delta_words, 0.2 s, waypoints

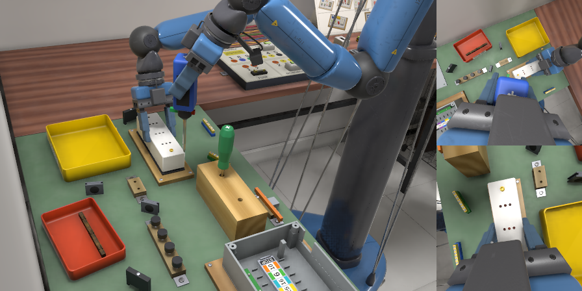R -97 623 927, 19 90 -38, -90 0 -45, 55. L -42 413 796, -49 87 7, 15 0 99, 46. Base. Camera 684, 4 57 82, 100 -8 0

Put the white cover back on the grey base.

R down 1 away 1 tipaway 0 close 10 L up 1 close 10 B500500500
